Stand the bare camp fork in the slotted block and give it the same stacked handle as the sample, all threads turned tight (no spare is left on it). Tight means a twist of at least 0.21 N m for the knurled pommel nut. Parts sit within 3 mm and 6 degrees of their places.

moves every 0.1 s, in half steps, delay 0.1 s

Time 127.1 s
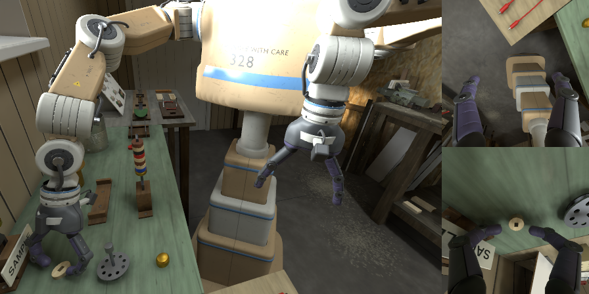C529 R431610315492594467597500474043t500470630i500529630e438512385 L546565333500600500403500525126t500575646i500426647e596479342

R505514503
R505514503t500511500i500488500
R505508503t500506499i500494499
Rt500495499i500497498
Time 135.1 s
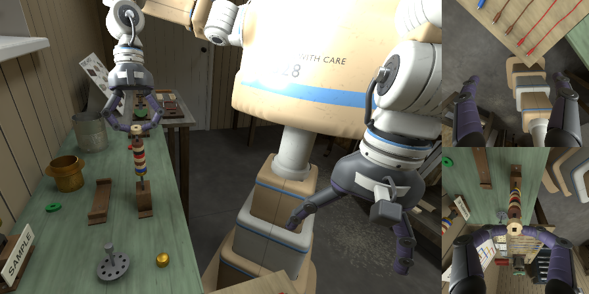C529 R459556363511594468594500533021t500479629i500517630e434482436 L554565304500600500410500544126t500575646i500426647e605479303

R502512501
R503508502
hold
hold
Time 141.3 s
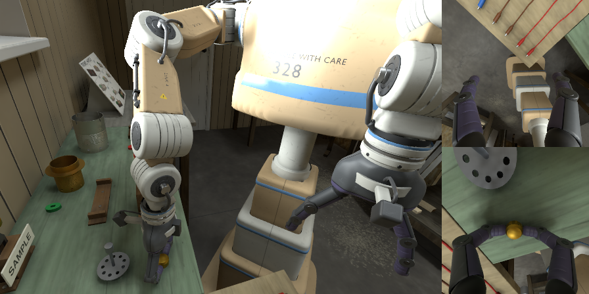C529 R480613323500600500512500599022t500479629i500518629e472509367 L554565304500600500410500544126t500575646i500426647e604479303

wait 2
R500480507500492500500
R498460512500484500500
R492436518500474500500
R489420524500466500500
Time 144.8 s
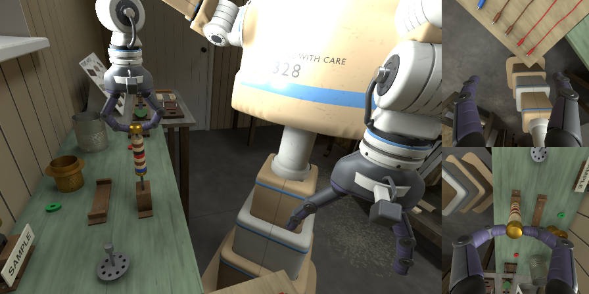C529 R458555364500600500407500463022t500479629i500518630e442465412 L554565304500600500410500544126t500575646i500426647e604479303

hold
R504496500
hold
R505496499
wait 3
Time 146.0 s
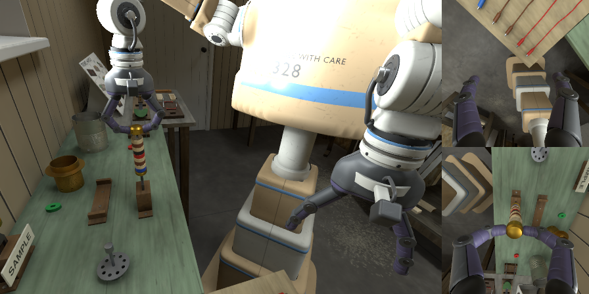C529 R458556364500600500407500463022t500479629i500518630e442465411 L554565304500600500410500544126t500575646i500426647e604479303

R503506502
R503504502
R503502502
R503496502
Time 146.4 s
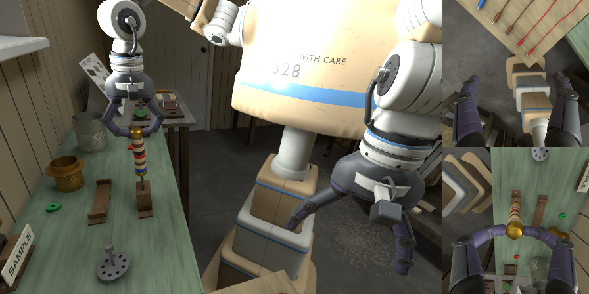C529 R458558364500600500407500463022t500479629i500518629e442466411 L554565304500600500410500544126t500575646i500426647e604479303

hold
hold
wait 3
R502498501500506500500
R502498501498518499500
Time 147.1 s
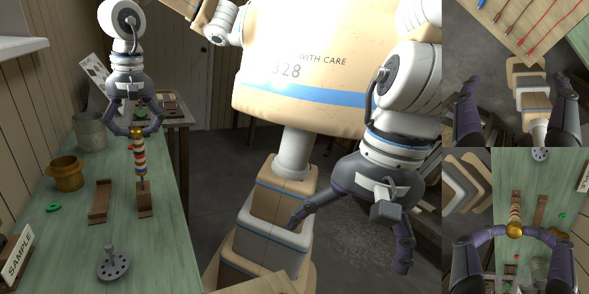C529 R458558364500600500407500463022t500479629i500518630e442466411 L554565304500600500410500544126t500575646i500426647e604479303

R502500501500552500500
R503500502500590500500
R503500502500606500500
R502500504500610500500e500504496
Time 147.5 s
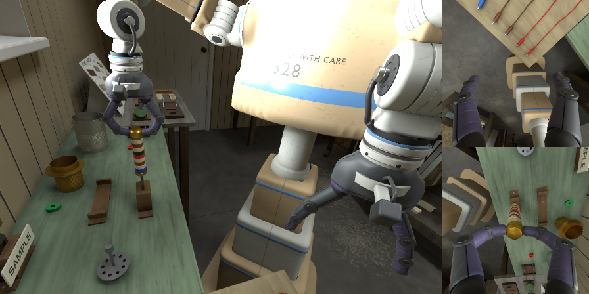C529 R458558364500600500401500489022t500479629i500518629e441468411 L554565304500600500410500544126t500575646i500426647e604479303

R503500502500612500500
R505500503502614501500
R505500503502612501500
R503500502500612500500
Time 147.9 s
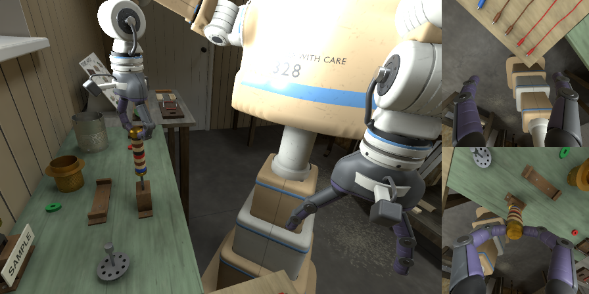C529 R458558365500600500431500572022t500479629i500518629e440469412 L554565304500600500410500544126t500575646i500426647e604479303

R504500500500612500500
R504500500500612500500e501502494
R504500500500612500500
R504500500500614500500
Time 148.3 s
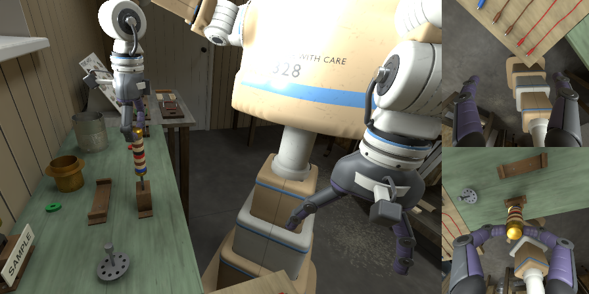C529 R458558365500600500504500600022t500479629i500518629e440470412 L554565304500600500410500544126t500575646i500426647e604479303

R503500502501612498500
R504500500501614498500
R504500500502614501500e502498492
R504500500502614501500e507488492
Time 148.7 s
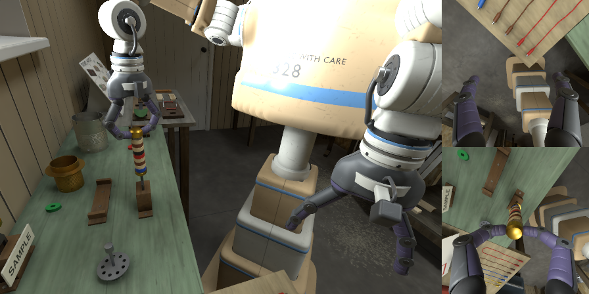C529 R459558364501600499576500565022t500479629i500518629e439472412 L554565304500600500410500544126t500575646i500426647e604479303

R502500501500612500500
R502500501500614500500e500502496
R502500501500612500500
R503500499500612500500
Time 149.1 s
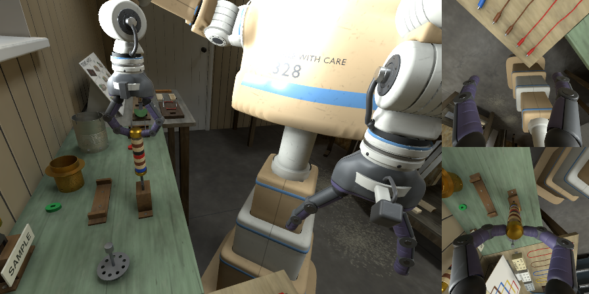C529 R459558364500600499599500488022t500479629i500518629e439471411 L554565304500600500410500544126t500575646i500426647e604479303

R503500499501612498500
R503500502501612498500e506492494
R503500502502614501500
R502498501502612501500e504496493
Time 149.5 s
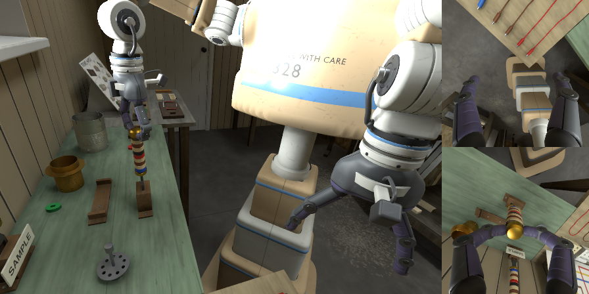C529 R459559364501600499560499420022t500479629i500518629e439471411 L554565304500600500410500544126t500575646i500426647e604479303

R502500501500612500500
R502500501500614500500
R502500504500612500500e498508496
R502500504500606500500
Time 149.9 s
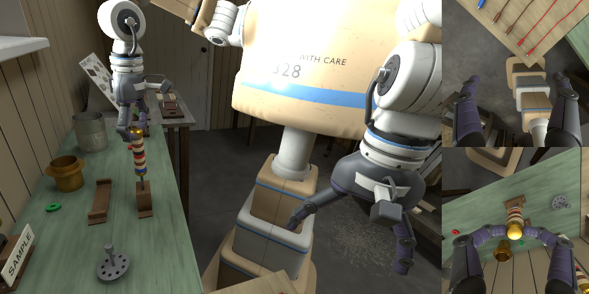C529 R458558364500600500483500401022t500479629i500518629e439472411 L554565304500600500410500544126t500575646i500426647e604479303

R503500502500568500500
hold
hold
hold
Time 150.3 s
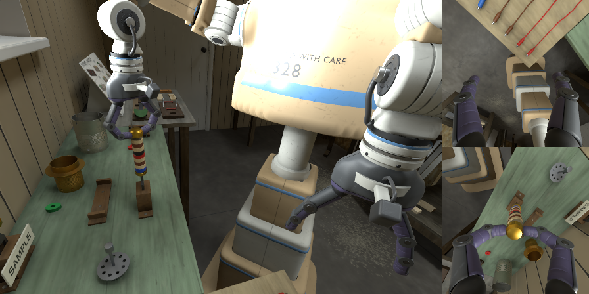C529 R458559364500600500437500422022t500479629i500518629e439473411 L554565304500600500410500544126t500575646i500426647e604479303

R503496502
hold
hold
hold
R503496502
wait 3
R502500501t500504499i500494498
R502500501500498500500t500501500i500498500
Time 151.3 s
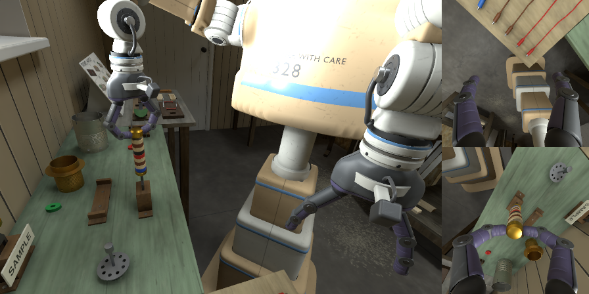C529 R458558364500600500437500422022t500479629i500518630e439473411 L554565304500600500410500544126t500575646i500426647e604479303

R503496502500494500500t500499500i500501500
R505494503500484500500t500497500i500503500e506486497
R505494503500450500500t500495500i500506500
R503494502500414500500t500495500i500506500e507484495
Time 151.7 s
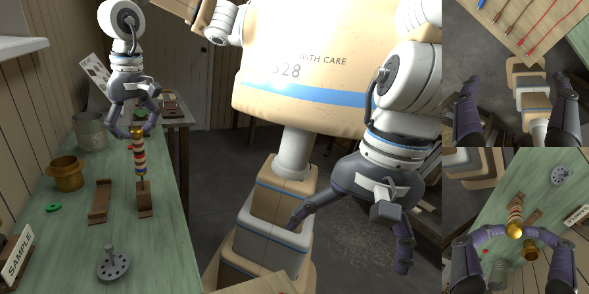C529 R458558364500600500445500416027t500477630i500520630e439472412 L554565304500600500410500544126t500575646i500426647e604479303

R503496502500396500500t500498500
R504496500499394502500
R503498499499394502500i500501501
R502496501500394500500e505492496
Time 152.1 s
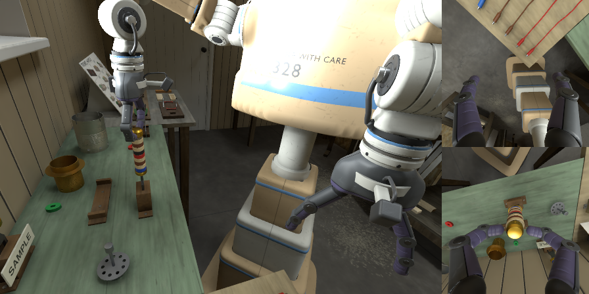C529 R459558364500600500517500401035t500474630i500525630e440469411 L554565304500600500410500544126t500575646i500426647e604479303

R503496502500392500500
R503496502500392500500
R503498502500394500500
R502498501500392500500
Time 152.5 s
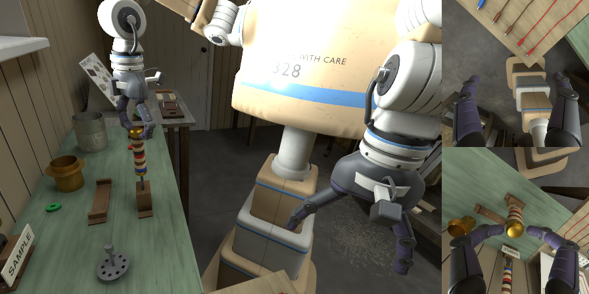C529 R458558364500600500581500442036t500474630i500526631e441468411 L554565304500600500410500544126t500575646i500426647e604479303

R502498501500392500500
R503496502500394500500
R503496502497394501500e506490497
R504496500497394501500
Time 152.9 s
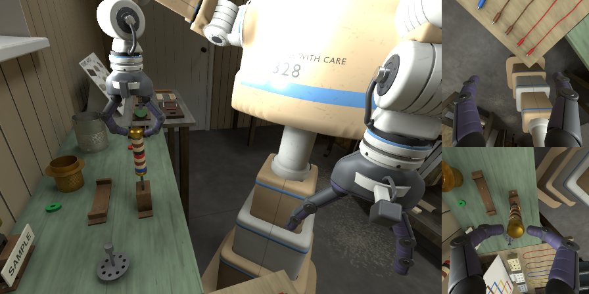C529 R458558365500600500599499517036t500474630i500526631e441468411 L554565304500600500410500544126t500575646i500426647e604479303

R503496502499392502500
R502496501500394500500
R502498501500392500500
R503498502499394502500
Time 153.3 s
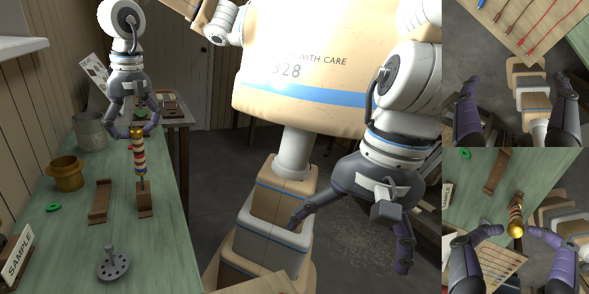C529 R458558364501600500558500581036t500474630i500526631e441466411 L554565304500600500410500544126t500575646i500426647e604479303

R503496502499392502500
R503496502500394500500e496512495
R502496501500394500500
R502498501498392499500
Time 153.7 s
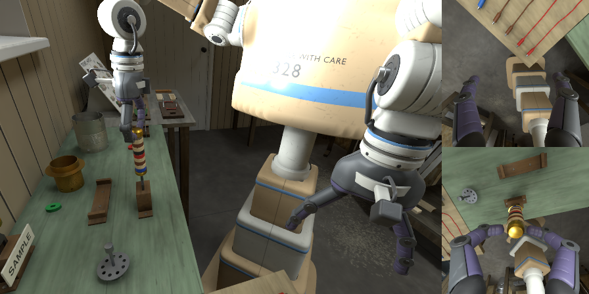C529 R459558365500600500485500599036t500474630i500526631e441467411 L554565304500600500410500544126t500575646i500426647e604479303

R504498500498390499500e505492496
R504498500499392502500
R503496502499394502500
R503496502500392500500e497508498
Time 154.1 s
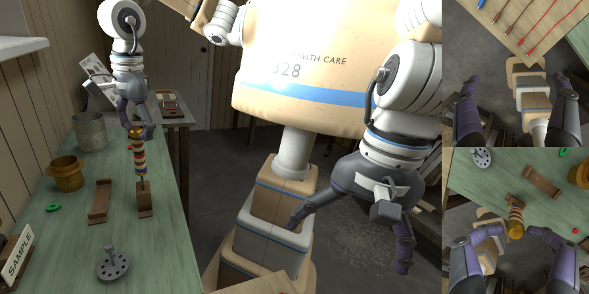C529 R459558364500600500419500558036t500474630i500526631e441466411 L554565304500600500410500544126t500575646i500426647e604479303

R502496501500394500500
R502498501500392500500
R503496502500394500500
R503496502498400499500
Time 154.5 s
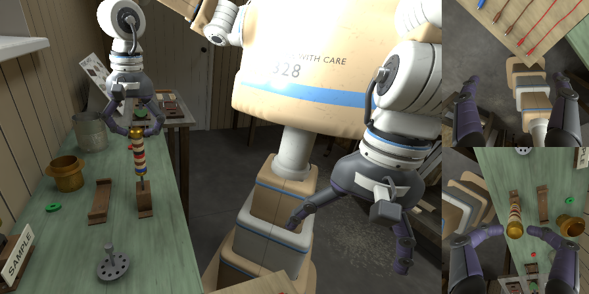C529 R458558364500600500401500484036t500474630i500526631e441467411 L554565304500600500410500544126t500575646i500426647e604479303

R503496502498436499500
hold
hold
R503498499
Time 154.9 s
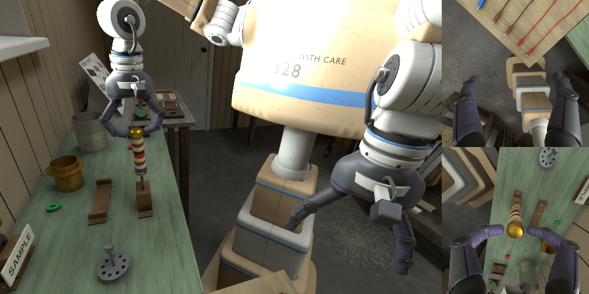C529 R458558365501600500415500448036t500474630i500526631e441467412 L554565304500600500410500544126t500575646i500426647e604479303

Rt500506501i500494500
Rt500512501i500488500
R503496502501504503500t500511500i500488500
R503496502501508503500t500503500i500499500
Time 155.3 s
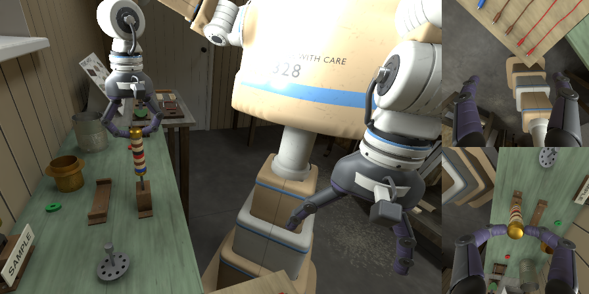C529 R458558364501600500414500448025t500479631i500521631e441467411 L554565304500600500410500544126t500575646i500426647e604479303

R503496502500516500500t500498498i500494496
R503498502500550500500t500501496i500488493e500502496
R502498501500586500500t500505495i500485492
R504496500500602500500i500489494
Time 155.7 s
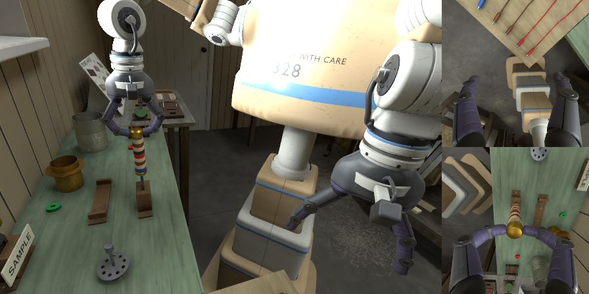C529 R458558364500600500404500473023t500479630i500518630e441467411 L554565304500600500410500544126t500575646i500426647e604479303

R503496502500606500500t500510496i500488495e500504496
R503496502500608500500
R504496500500606500500
R504496500500606500500i500487494
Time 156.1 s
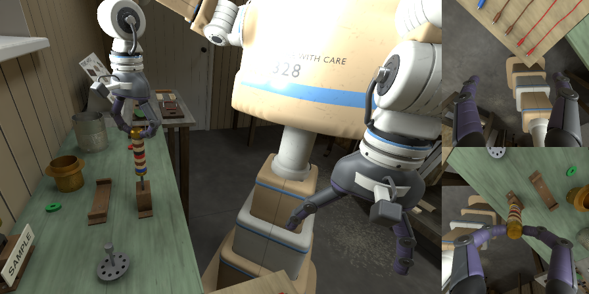C529 R458558364500600500412500548022t500480630i500518630e441468411 L554565304500600500410500544126t500575646i500426647e604479303

R503498502502608501500e499506495
R503498502502606501500
R503496502500608500500
R502496501500608500500e499504497
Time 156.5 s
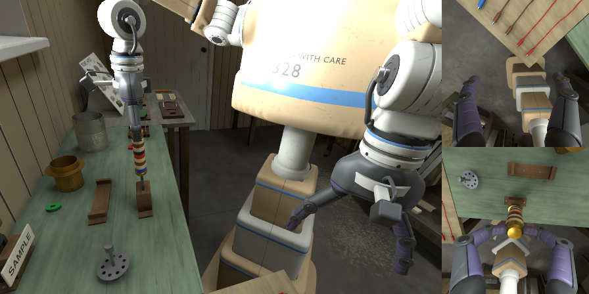C529 R459558364500600500472500596022t500480630i500518630e440469411 L554565304500600500410500544126t500575646i500426647e604479303

R502498501500606500500
R504498500500608500500
R503498502500608500500
R503496502502608501500e501502494
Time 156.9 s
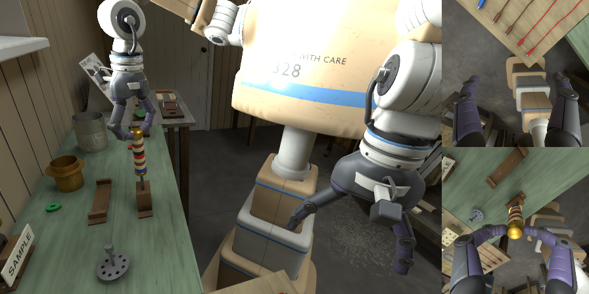C529 R459558364500600500548500588022t500480630i500518631e439471412 L554565304500600500410500544126t500575646i500426647e604479303

R502498501502608501500
R503498499500608500500e506492494
R503496502500608500500
R503496502500608500500
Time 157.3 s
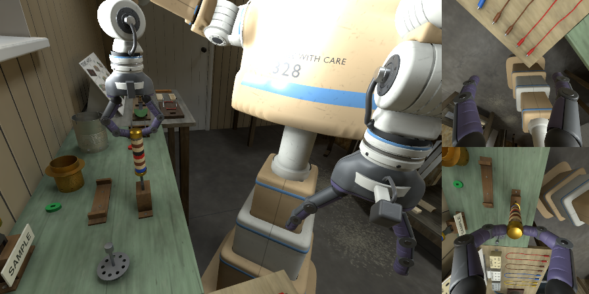C529 R458558364500600500596500528022t500480630i500518631e439471411 L554565304500600500410500544126t500575646i500426647e604479303

R503498502500606500500e501502494
R502498501502610501500
R502496501502608501500
R504498500500608500500e500504496
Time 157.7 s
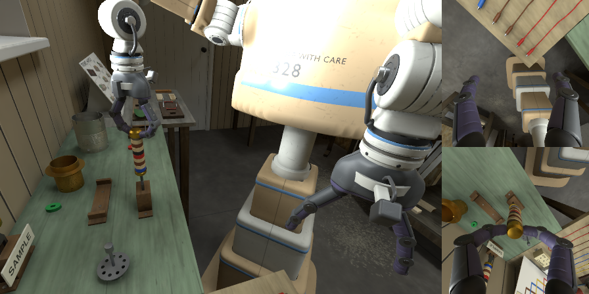C529 R458558364500600500588500452022t500480630i500518631e439471411 L554565304500600500410500544126t500575646i500426647e604479303

R503498502500608500500e504492498
R503496502500608500500
R503496502500608500500e502500497
R502498501500608500500
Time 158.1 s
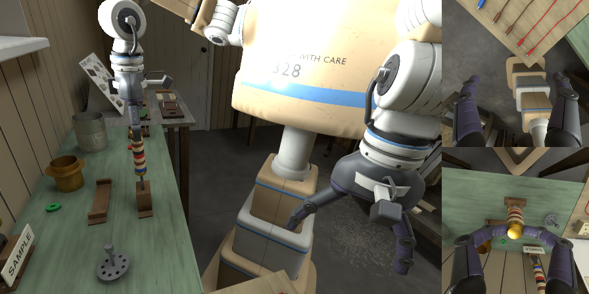C529 R459558364500600500528500404022t500480630i500518631e440470411 L554565304500600500410500544126t500575646i500426647e604479303

R502498501500608500500
R503498502500606500500
R503498502500602500500e500502496
R504498500500564500500
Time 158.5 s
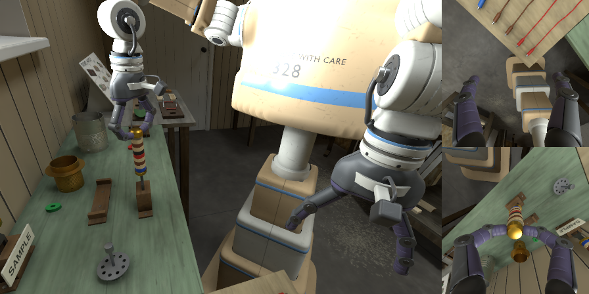C529 R458558364500600500452500412022t500480630i500518631e439472411 L554565304500600500410500544126t500575646i500426647e604479303

R504496500500524500500
R503496502t500507497i500489495
Rt500504498i500493497
Rt500503499i500495498
Rt500501499i500498499
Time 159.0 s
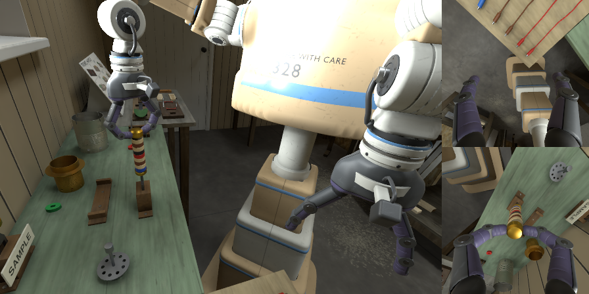C529 R458558364500600500436500423022t500479630i500518631e439472411 L554565304500600500410500544126t500575646i500426647e604479303

R503498502500498500500t500499500i500501500
R502498501500494500500t500497500i500503500
R502498501499484502500t500495500i500504500
R503498502499450502500t500494500i500507500
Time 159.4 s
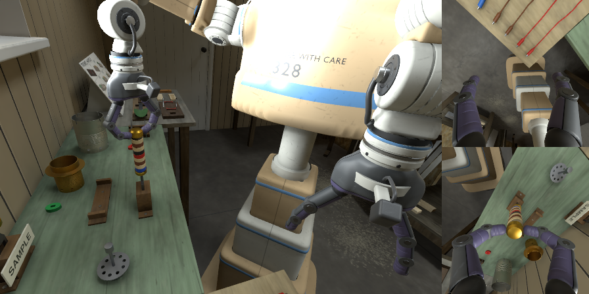C529 R458558364500600500439500421027t500477630i500521631e439472411 L554565304500600500410500544126t500575646i500426647e604479303

R504496500500414500500t500497500i500505500
R504496500500396500500
R502496501500394500500t500501500e506490494
R503496502500392500500
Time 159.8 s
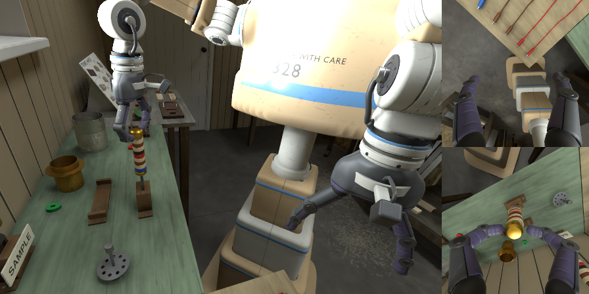C529 R459558364500600500495500400036t500473630i500526631e439472411 L554565304500600500410500544126t500575646i500426647e604479303

R503496502500392500500
R503498502499390502500i500499500
R502498501499392502500e505492496
R503498502500392500500
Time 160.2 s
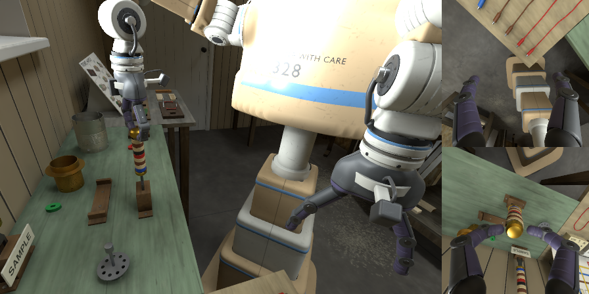C529 R459558364500600500568500426035t500474630i500526631e440470411 L554565304500600500410500544126t500575646i500426647e604479303

R503496502500390500500
R502496501500394500500e506492494
R502496501500396500500
R503496502500394500500
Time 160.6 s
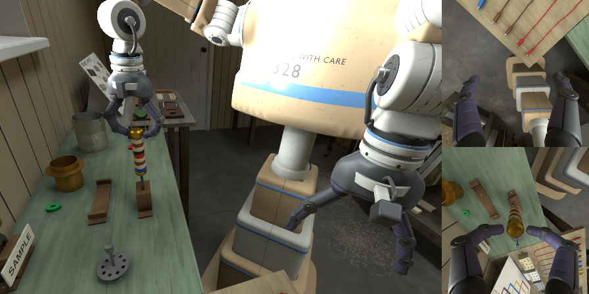C529 R458558364500600500600500496035t500474630i500525631e440468411 L554565304500600500410500544126t500575646i500426647e604479303

R504496500499390502500
R504496500499392502500e506490494
R503496502500392500500
R503498502500392500500
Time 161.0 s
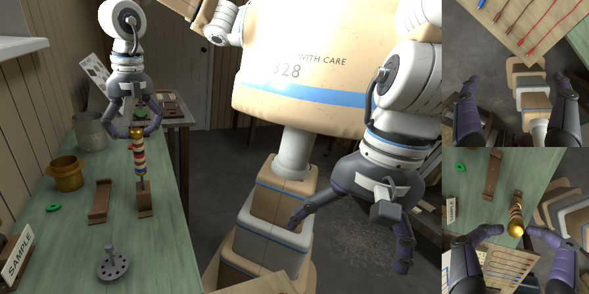C529 R459558364500600500573500568035t500474630i500525631e441467411 L554565304500600500410500544126t500575646i500426647e604479303

R502498501498394499500e498508496
R502498501500394500500
R502496501499394502500
R503496502499392502500
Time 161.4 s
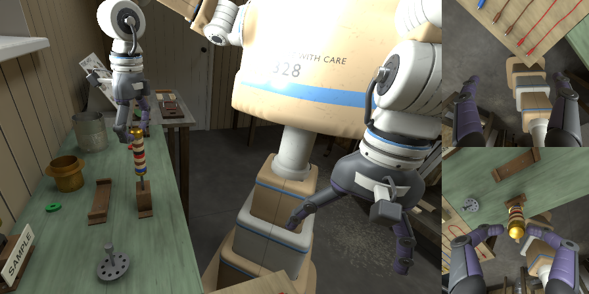C529 R458558364500600500503500600035t500474630i500525631e441467411 L554565304500600500410500544126t500575646i500426647e604479303

R503496502500392500500
R503498502500392500500
R503498502500392500500
R503496502500392500500
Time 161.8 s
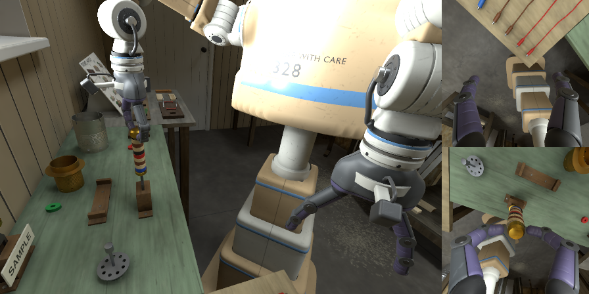C529 R458558364500600500432500573035t500474630i500525631e441467411 L554565304500600500410500544126t500575646i500426647e604479303

R502496501500392500500
R503496499498394499500
R504498500498392499500
R503498502500392500500
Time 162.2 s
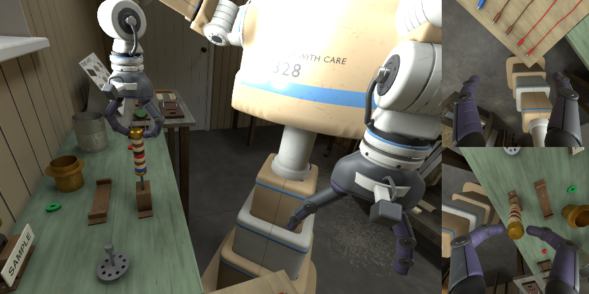C529 R459558364500600500400500503035t500474630i500525631e442466411 L554565304500600500410500544126t500575646i500426647e604479303

R502496501500400500500
R502496501500438500500
hold
R503496502500496500500
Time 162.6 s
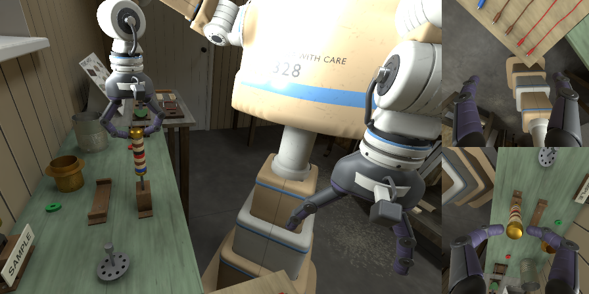C529 R458558364500600500415500448035t500474630i500525631e442466411 L554565304500600500410500544126t500575646i500426647e604479303

hold
hold
R503498502499502502500t500506500i500494500
R503496502499504502500t500512500i500488500
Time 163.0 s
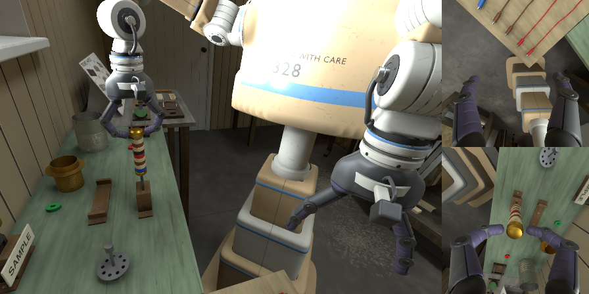C529 R458558364500600500415500448034t500474630i500525631e442466411 L554565304500600500410500544126t500575646i500426647e604479303

R503496502500506500500i500488500
R503496502500516500500t500500499i500499499
R502498501500550500500t500499497i500494495
R502498501500586500500t500502496i500489493
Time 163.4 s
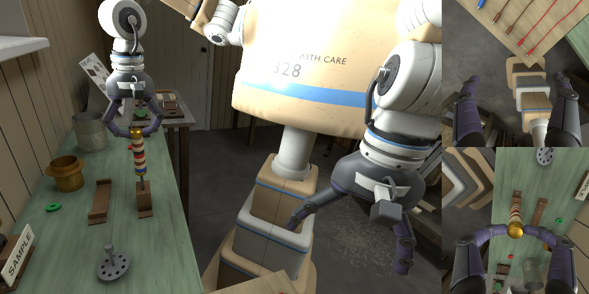C529 R459558364500600500410500457024t500479631i500520632e442466411 L554565304500600500410500544126t500575646i500426647e604479303

R503498502500604500500t500506496i500487493e500504496
R503496502500606500500
R504496500500608500500t500509497i500488495
R504496500500608500500
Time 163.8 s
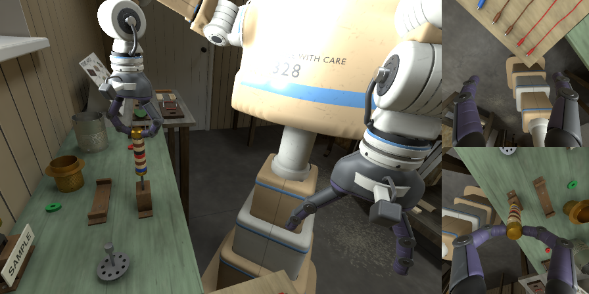C529 R458558364500600500404500528022t500479629i500517630e441467411 L554565304500600500410500544126t500575646i500426647e604479303

R503496502502610501500e500504493
R503496502500606500500i500487494
R503498502500606500500
R503498502500608500500
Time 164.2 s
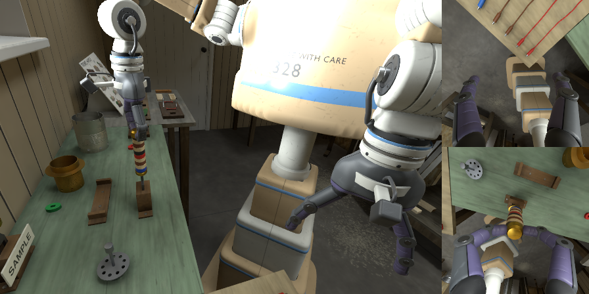C529 R459558364500600500453500588022t500480630i500518630e440468411 L554565304500600500410500544126t500575646i500426647e604479303

R503496502500606500500e503500495
R503498502502608501500
R503498499502608501500
R503496499500608500500
